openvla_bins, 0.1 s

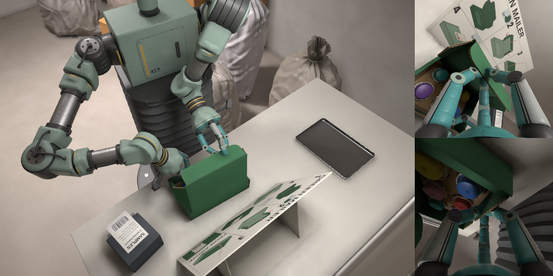R -75 114 1054, 45 35 82, -51 -65 56, 0, tips 0 -9 146, 5 4 146, -5 4 146. L 47 43 905, 48 86 -16, 18 -27 -94, 0, tips 0 11 145, 5 -2 145, -5 -2 145. Base. Camera 937, -5 -63 -78

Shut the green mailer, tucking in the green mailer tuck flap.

128 128 128 128 128 128 45 128 128 128 128 128 128 128 128 128 128 128 128 128 128 128 42 128 128 128 128 128 128 128 128 128 128 128 128
